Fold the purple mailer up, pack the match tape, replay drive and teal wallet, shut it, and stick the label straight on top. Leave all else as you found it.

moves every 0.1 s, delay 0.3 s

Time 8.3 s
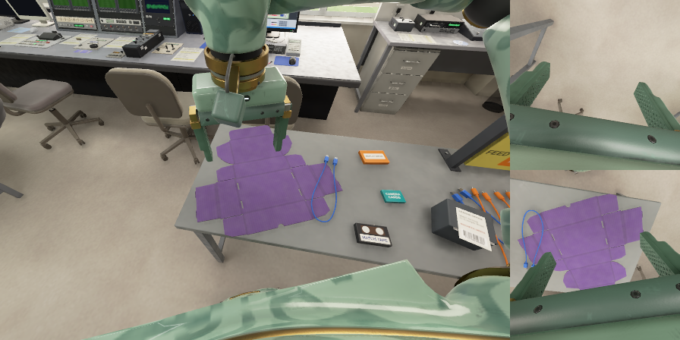C553 R496560301500600500402500481110e567505310 L350562267501600501402501482110e415528289 E489553

hold
hold
hold
hold
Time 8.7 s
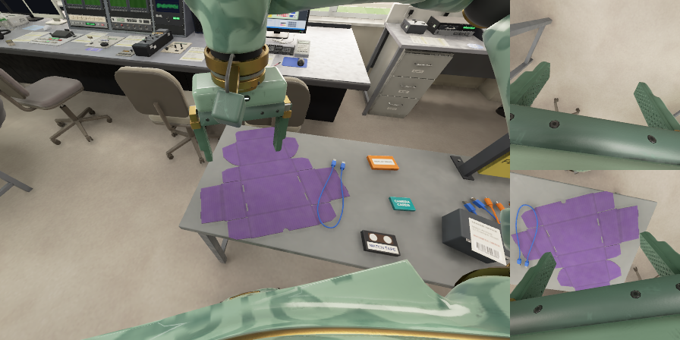C553 R496560301500600500402500481110e568505309 L350563267501600501402501482110e416528289 E489553

R500500499
R499501497498501501500
R498502494496502503500e504503501
R496503491493503505500e506504501
R494503488490505507500e507507502
R491504484487507508500e509512504
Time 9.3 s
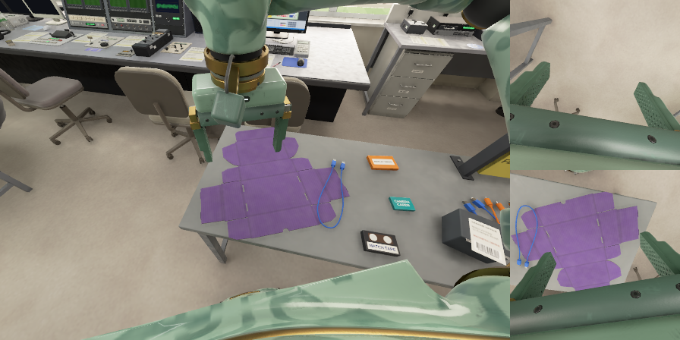C553 R495560300499600498402498482110e568506309 L350563267501600501402501482110e416528289 E489553

R489503481484509510500e511515504
R487500478480512512500e514516503
R485495477477515512500e516518503
R483490477474518513500e518522503
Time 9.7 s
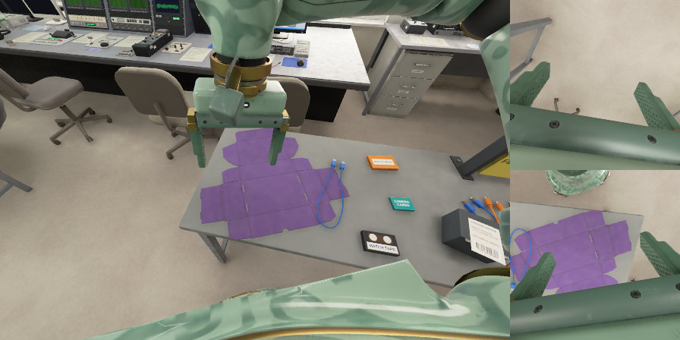C553 R492562294487597482401485493110e572511311 L350563267501600501402501482110e416528289 E489553

R480484478469521513500e519524502
R479478484466524512500e520525501
R479473492463527511500e522526499
R480469503459530510500e524528497
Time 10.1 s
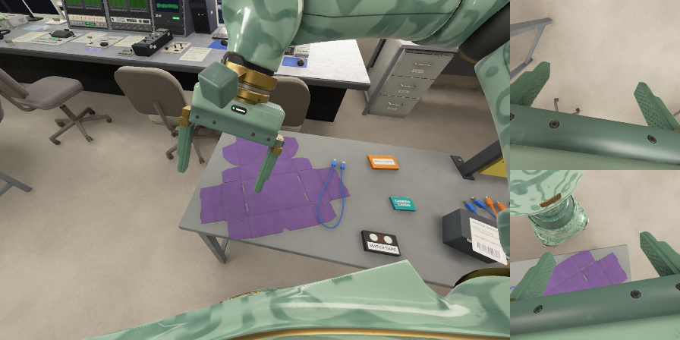C553 R485559284461580455408469525110e579519311 L350562267501600501402501482110e416527289 E489553

R482467516455533509500e526527494
R486469530452535507500e526527492
R492475544449536504500e526528490
R499486557447537503500e525528488
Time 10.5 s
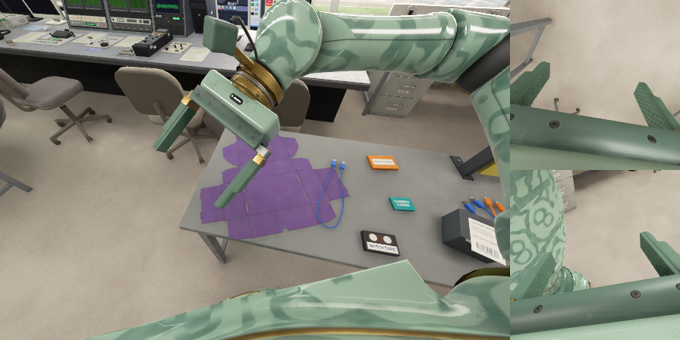C553 R476549282432546443430482569110e586528311 L350563267501600501402501482110e416528289 E489553

R507500567445538501500e527527485
R518517571444538499500e525524483
R528535571444539498500e524521482
R538552565444539496500e524520480
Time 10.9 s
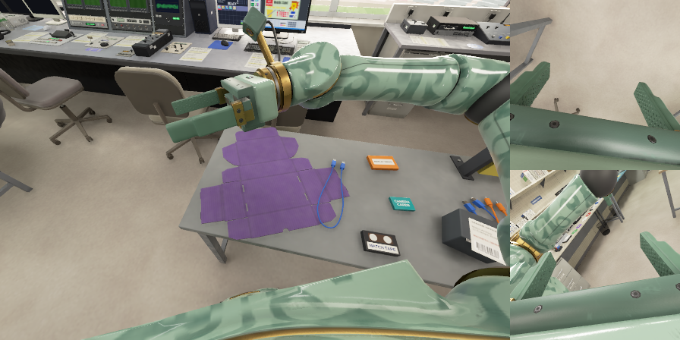C553 R473538304403501478481551584110e600542305 L350563267501600501402501482110e416528289 E489553

R548566554446538495500e523517479
R556575539448537493500e522514478
R561580521451536491500e521511478
R566582505454535489500e519508478
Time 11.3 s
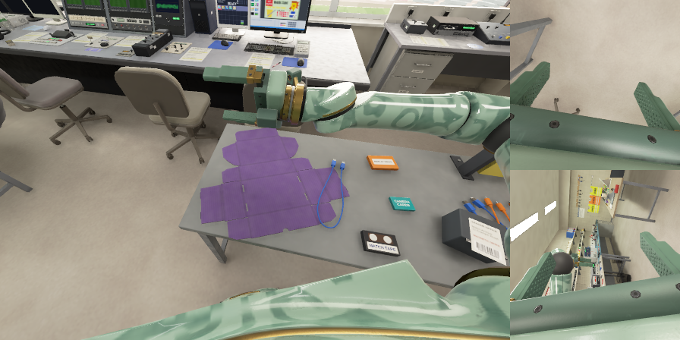C553 R487556334406510533515598515110e610550296 L350563267501600501402501482110e416528289 E489553

R566577489458533488500e517504480
R566570476461531487500e514503481
R564561465464528486500e514502481
R559551458468525485500e512501483
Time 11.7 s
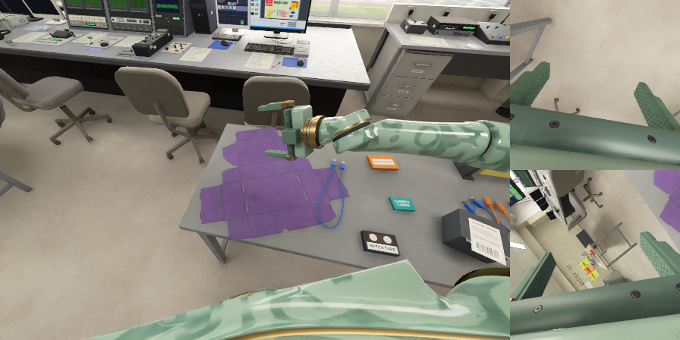C553 R514591341436554554513578438110e619554286 L350563267501600501402501482110e415528289 E489553

R554541455471522485500e510500485
R549531456474519486500e509498487
R543522458478515487500e506498489
R536515462482512488500e506498490
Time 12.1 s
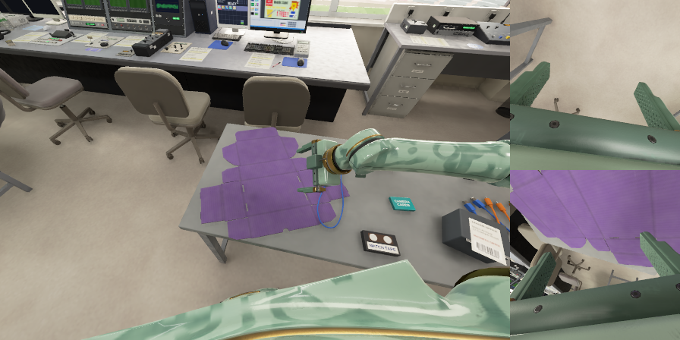C553 R538614327465585540493540408110e623554280 L350562267501600501402501482110e415528289 E489553

R529510467485509489500e504499493
R523507474488507491500
R516504481492505494500
R510502488495503496500
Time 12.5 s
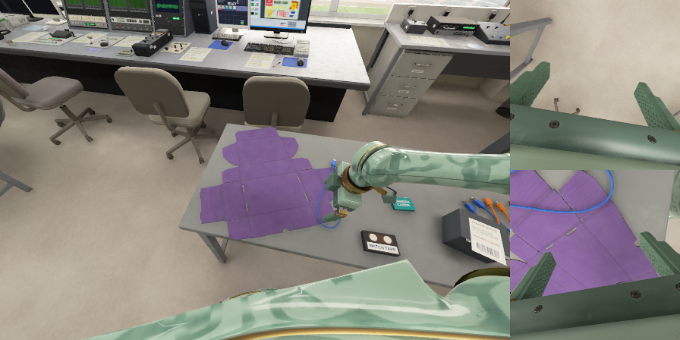C553 R558625307491599511473508404110e628553273 L350562267501600501402501482110e415528289 E489553

R505500495
hold
hold
hold
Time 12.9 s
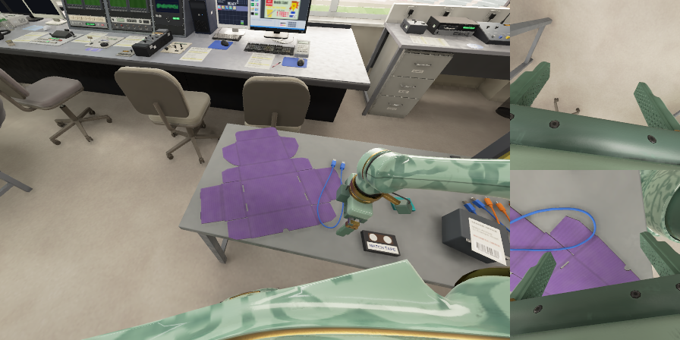C553 R565627300500600500467500406110e628552272 L350562267501600501402501482110e415528289 E489553

R500500499
L499499497499500501500
L497499493496500502500
L495499488494501503500
L492498484492501504500
L491496480489501506500
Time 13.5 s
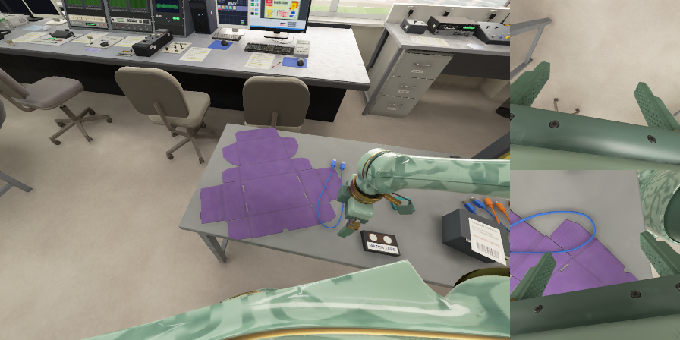C553 R565627300500600500467500406110e628552271 L350562266499600499402499482110e415529289 E489553

L490493477486502507500
L489490474483502508500
L488487472481502509500
L487482471478503510500
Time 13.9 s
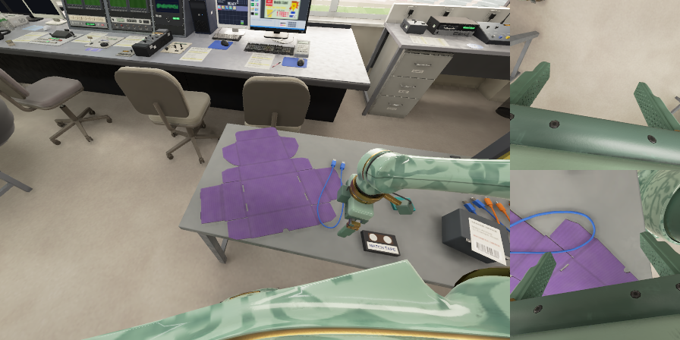C553 R565627300500600500467500406110e628552272 L346561258492598485402489484110e414535289 E489553

L487476472475504511500
L489470474473505512500
L490464478470505512500e494538490
L492458484467505513500e493541487
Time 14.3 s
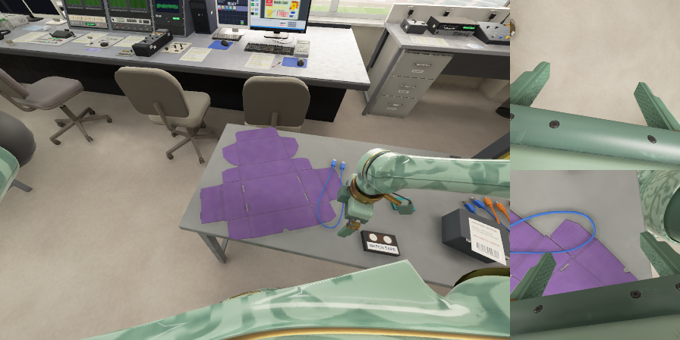C553 R565627300500600500467500406110e628552272 L340554246477587457404472495110e412546288 E489553

L495452493464507513500e495541485
L500448505462508513500e495542481
L505446519459508514500
L510448534456509515500
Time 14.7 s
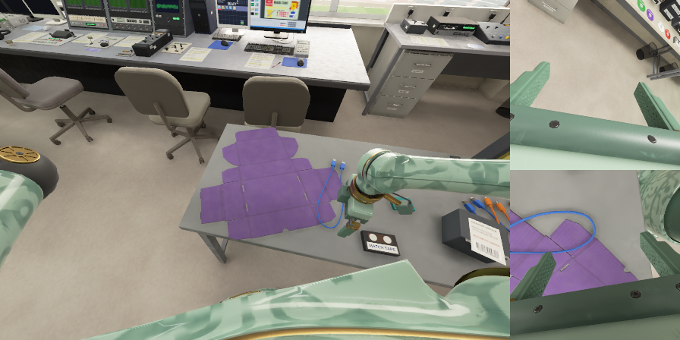C553 R565627300500600500467500406110e628552272 L336537238457552426412457520110e409563283 E489553

L516454551455510515500e497544469
L524463567453511515500e496543463
L533478581451512515500e498541459
L544498594449514516500e499539454
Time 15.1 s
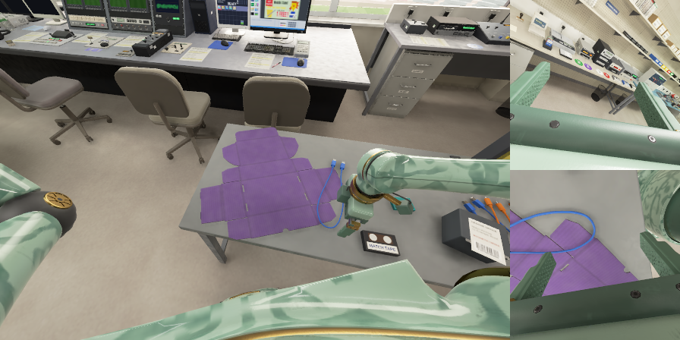C553 R565627300500600500467500406110e628552272 L339514249441489420427464558110e408581272 E489553

L555521601448515516500e499536449
L566547604446517517500e499532445
L576574597447520517500e496525441
L579592577451521516500e485513440
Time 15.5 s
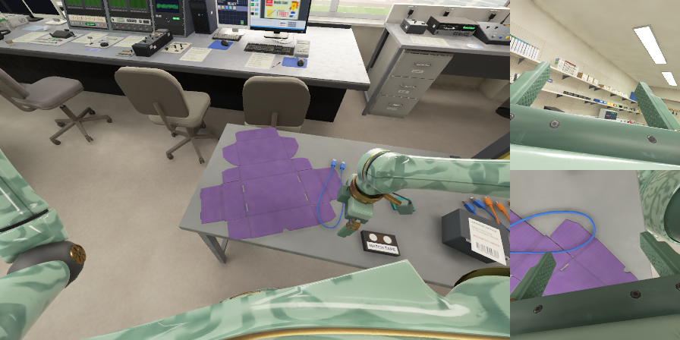C553 R565627300500600500467500406110e628552272 L353507281438434456444498583110e407594258 E489553

L569598549458519515500e469498445
L551597524464516512500e458483454
L544596516466517510500e461477468
L562591527466525507500e479484492
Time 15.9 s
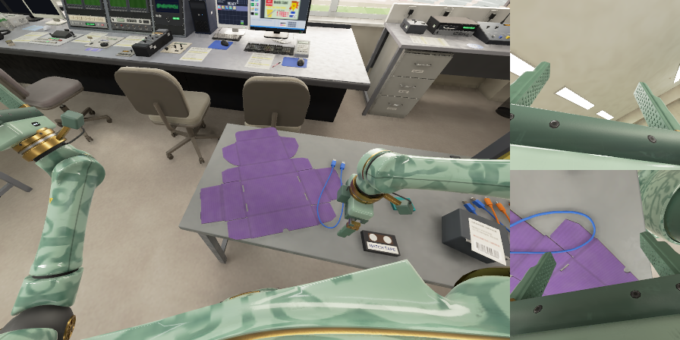C553 R565627300500600500467500406110e628552271 L389542324461418542463556574110e401604228 E489553

L585572541470532502500e500498518
L598547545476534498500e515506534
L603532540478535497500e520506540
L606526530478535499500e521503542
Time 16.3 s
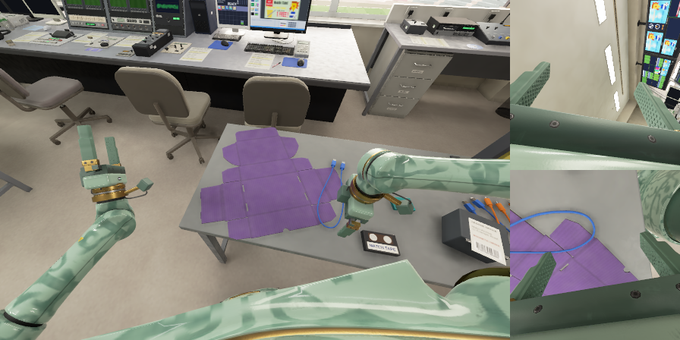C553 R565627300500600500467500406110e629552272 L410579333487443581471580552110e392599222 E489553

L606524518478535501500e522499543
L603522506478534503500e523495542
L598521496478532507500
L591521487478530510500
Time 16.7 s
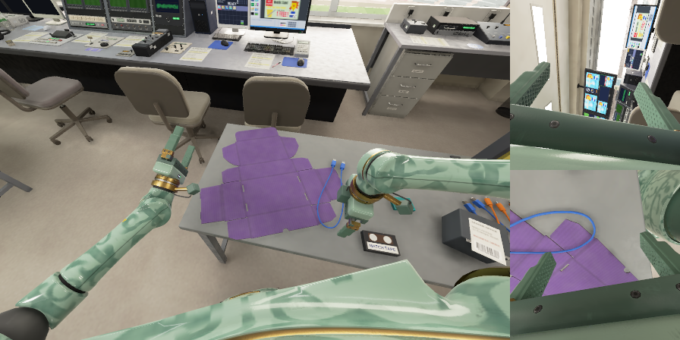C553 R565627300500600500467500406110e628552272 L461597350538477590497596526110e403601242 E489553

L579521479479527513500
L568522474480525516500
L556522471482522519500
L543521471484519521500
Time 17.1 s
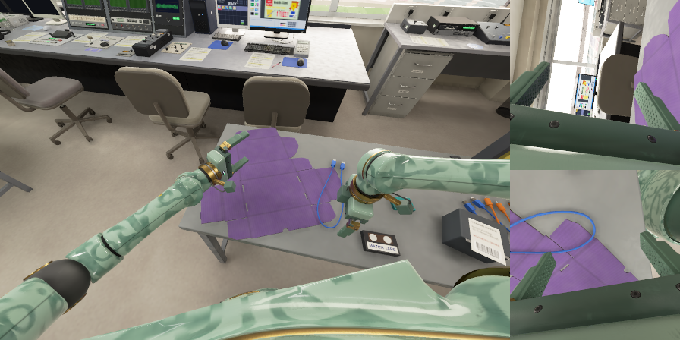C553 R565627300500600500467500406110e628552272 L498607348572505569494600499110e411598256 E489553

L530521472486517523500
L520520474488515525500
L510519478490511526500
L502517482493509526500
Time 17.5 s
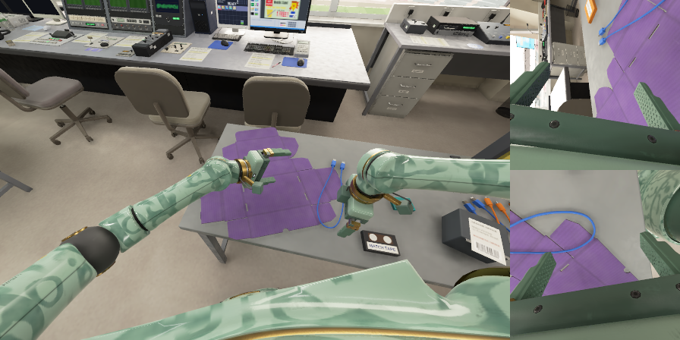C553 R565627300500600500467500406110e628552272 L524618336584542536464591479110e423592269 E489553

L495514486495507525500
L490510491497505524500
L486507495499504524500
L484503499501503523500
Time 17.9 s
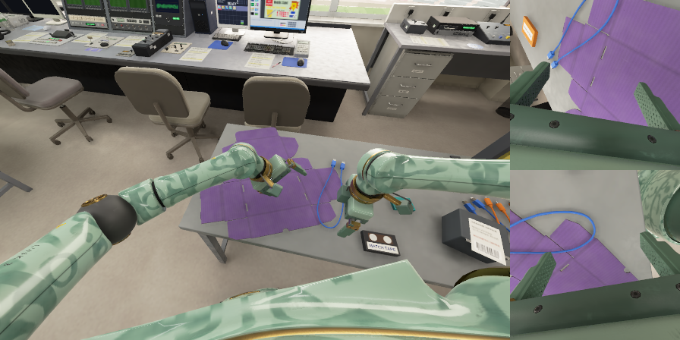C553 R565627300500600500467500406110e628552272 L529627325562578511426563477110e434579282 E489553

L484500501502502521500
L484499503503501518500e515487506
L484497504503500516500
L485495505503500515500
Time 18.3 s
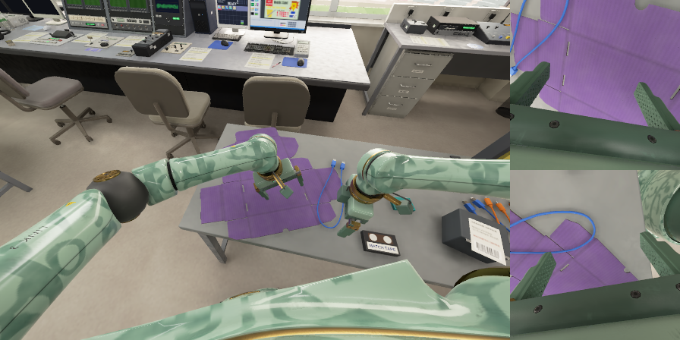C553 R565627300500600500467500406110e628552271 L523630323532594508408533481110e442569287 E489553

L488494505504500513500
L490495504504500510500
L492496504503499508500
L494496503502499505500
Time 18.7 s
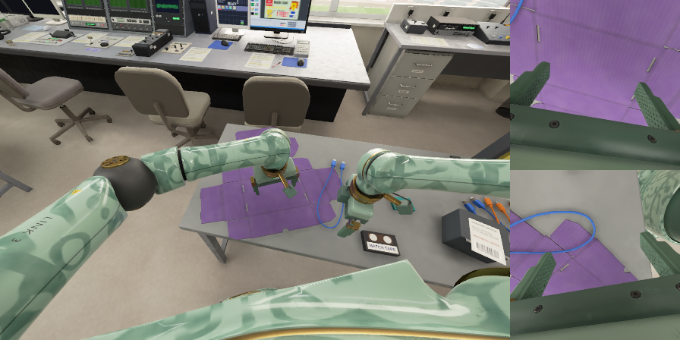C553 R565627300500600500467500406110e628552271 L517629325508599513402510482110e447564289 E489553

L497497502501500503500
hold
L499499499
hold
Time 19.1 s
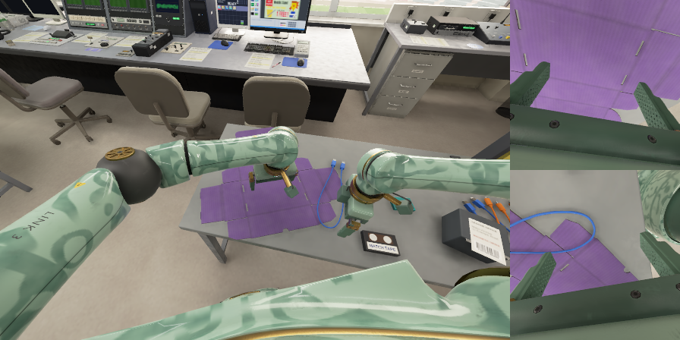C553 R565627300500600500467500406110e628552271 L513627327498599517402501481110e449562289 E489553

hold
R502509500500500500471 L502510500
R504519501500500500460 L503521500
R504522501500500499460 L503526501
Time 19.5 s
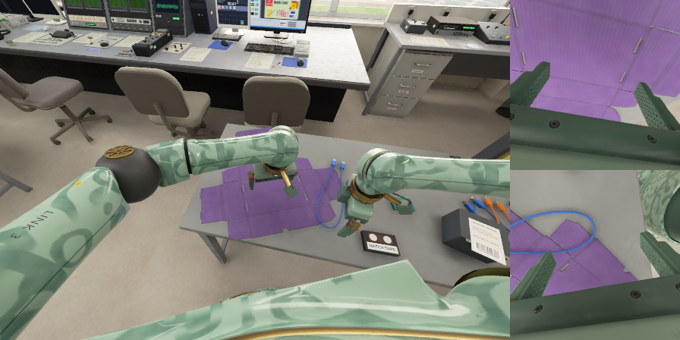C553 R565627300500600500467500406110e628552271 L513627327497598517402500482110e449561290 E489553

R504522501500500499460 L503529501
R504522501500500500460 L503528500
R504523501500500500461 L503526500
R504523500 L503523500
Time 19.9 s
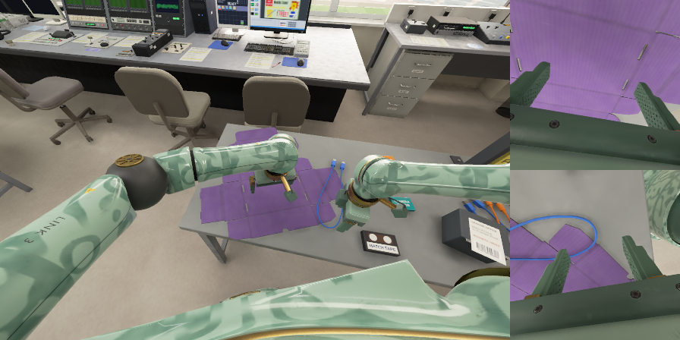C553 R566635300501600500467500406053e627556272 L514636327497599517402500482110e453568287 E489553

R503522500 L501520500
R501521500 L501517499
R500520499 L500515499
R500516500 L500516500
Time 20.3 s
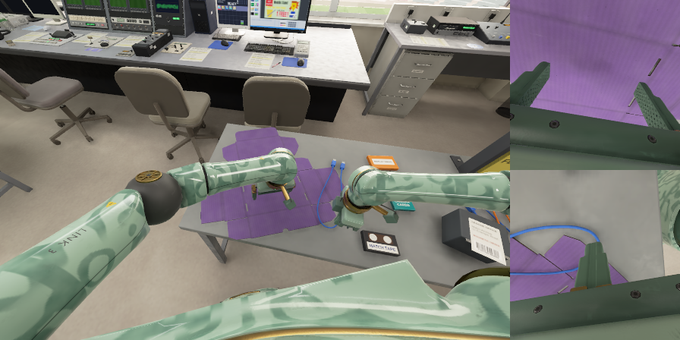C553 R568645301501600499467500406000e626559272 L515647327497599517402500482110e456572284 E489553

R500513500 L500517500
R500507499 L500510500
hold
hold
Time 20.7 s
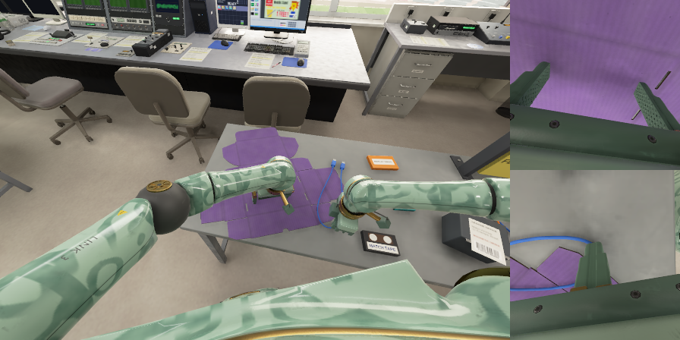C553 R568654301501600499467500406000e624563273 L515655327497599517402500482110e460576281 E489553

hold
R500501501 L493506497
L486506494
L479506492
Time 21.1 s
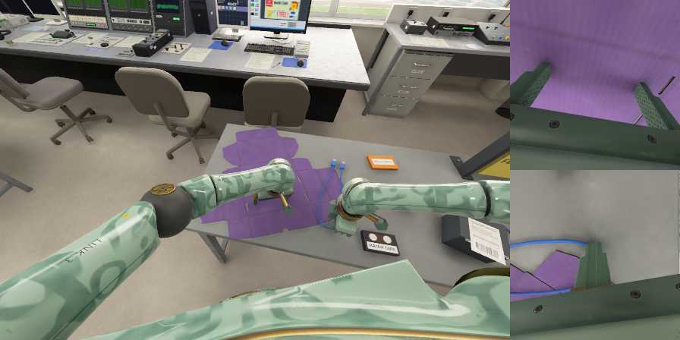C553 R568655301500600500467500406000e624564274 L516656328498598517402501482110e461576281 E489553

L476506491
L474507490
L472507489
L471507489e471500501
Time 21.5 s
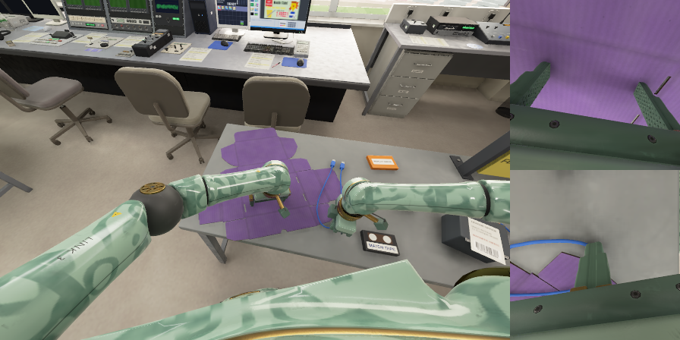C553 R568655301500600500467500406000e624564274 L512656326498598518402501482110e454577282 E489553

L472507489499499501500e474499500
L473507489e474502498
L474507490
L477507491
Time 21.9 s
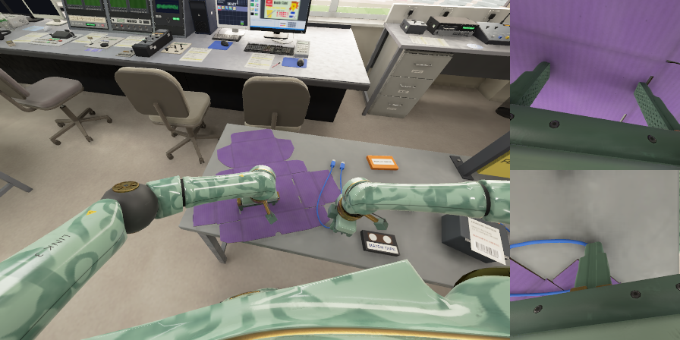C553 R568655301500600500467500406000e624564274 L502656322498598518402501482110e441577283 E489553

L480507493
L487507495
hold
hold
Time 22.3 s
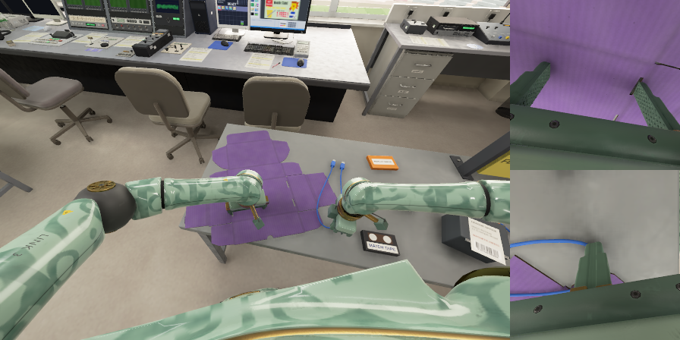C553 R568655301500600500467500406000e624564274 L492656318498598518402501481109e430577283 E489553

L487507496
L479508493499499501500
L473508491
L469508489499498501500
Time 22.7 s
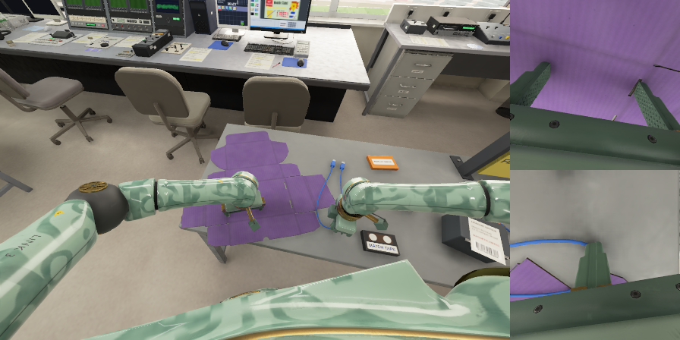C553 R568655301500600500467500406000e624564274 L490656317498598518402501481110e427577282 E489553

L466508488
L464508487499498501500
L463508487499497501500
L465508487499497501500e473497488
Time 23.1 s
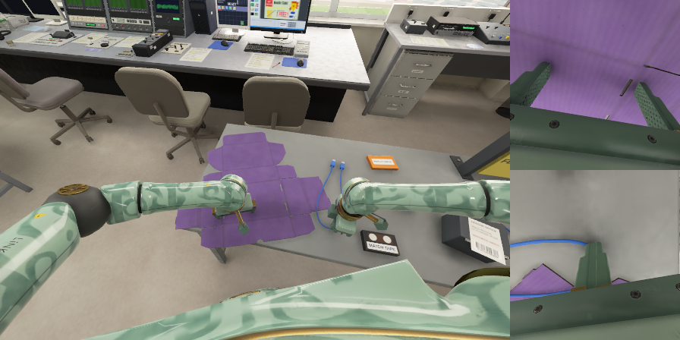C553 R568655301500600500467500406000e624564274 L482656314497598518402501480109e420576281 E489553

L466508487
L468508488499498501500
L471508489
L476508491499498501500
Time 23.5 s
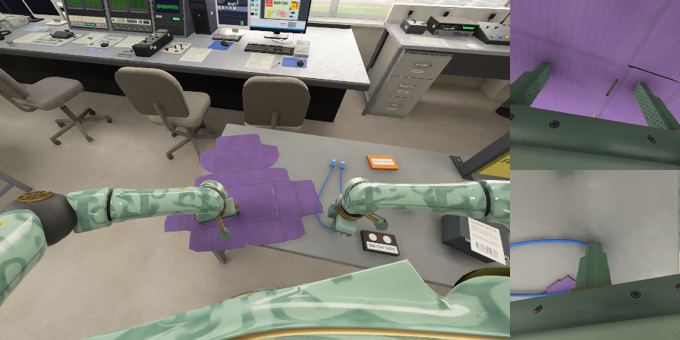C553 R568655301500600500467500406000e623564274 L467656309497598518403501477110e404574275 E489553

hold
L494508498
hold
hold
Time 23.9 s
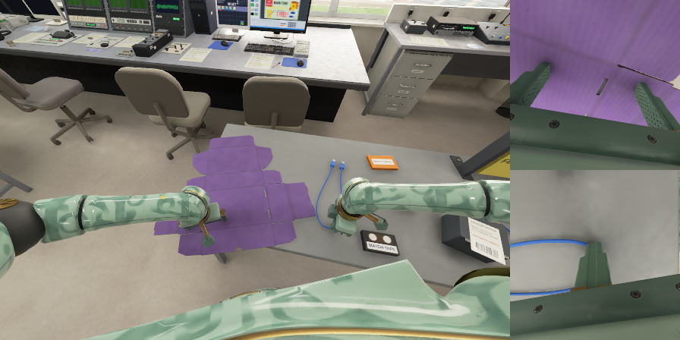C553 R568655301500600500467500406000e624564274 L458656306496598517403501475110e398573272 E489553

R500495501 L497501499
R499489499 L497494501499500501500
R490485491500497500500 L500486512496502500500
R478485482500494500500 L505480524492504499491
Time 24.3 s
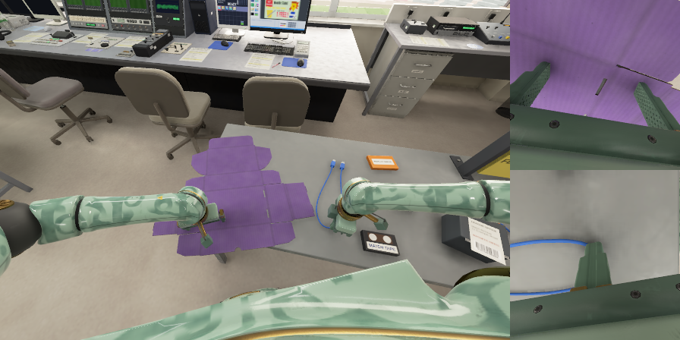C553 R568655301500600500467500406000e624564274 L458656306496598517403501475110e398573272 E489553

R466491480500493500500 L515485534489505499500
R457497482500492500500 L524492541488506499500
R453502485500491500500 L527497539490506498500
R452503485500491500500 L524501533492505498509
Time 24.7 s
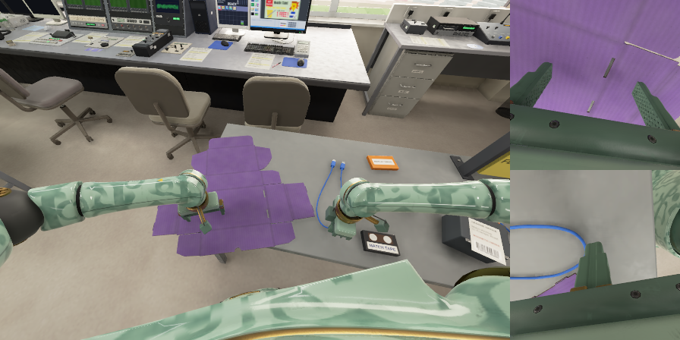C553 R559649295501600500474500403000e622565276 L461649315498600506402499480101e404568278 E489553

R452503485500492500500 L515509522494503499500
R452504486500492501500 L508517512497502499500
R451504486500491501500 L503520505
R451504486500491500500 L500519501
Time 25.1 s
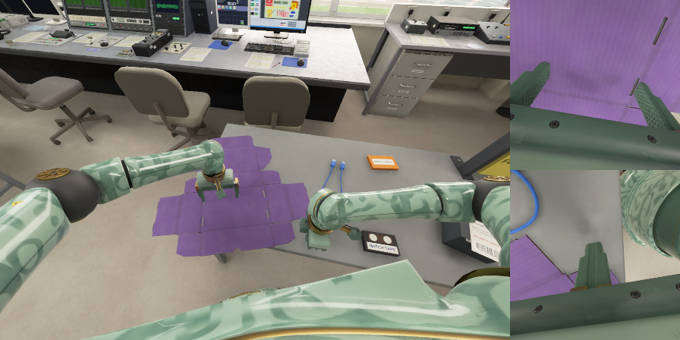C553 R538650288501600500487500401000e607578284 L471650329500600492401499487110e423570285 E489553

R452504486500491500500 L499511500
R454504488500492500500
R460503490500493500500
R467502491500494501500
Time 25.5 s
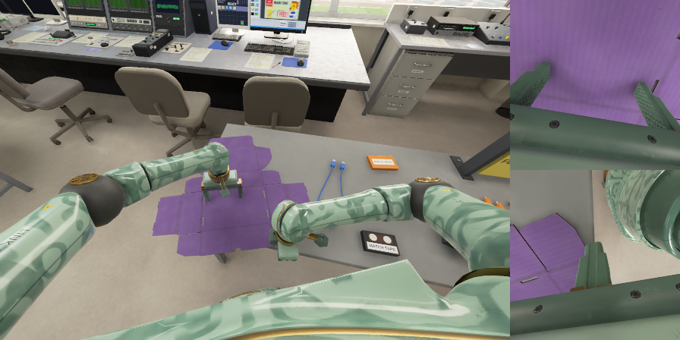C553 R516652283501600500500500400000e587588291 L472656331502600492401501489110e429573285 E489553

R473502492500495501500
R480503495500497500500
R488511500500498500500
R496518504
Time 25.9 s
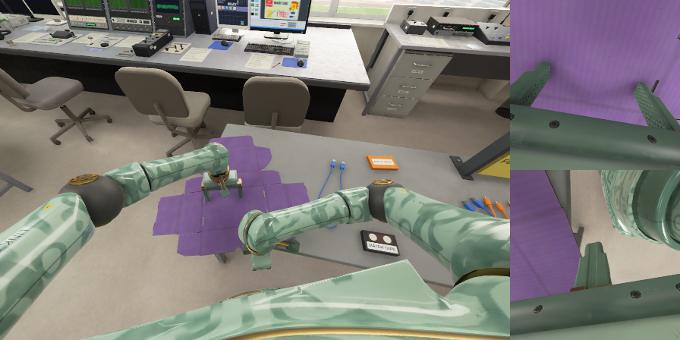C553 R502653279501600500509500400000e574592293 L472656331502600492401501489110e428573285 E489553

R499513508
R499504511
R499500512
R499500511
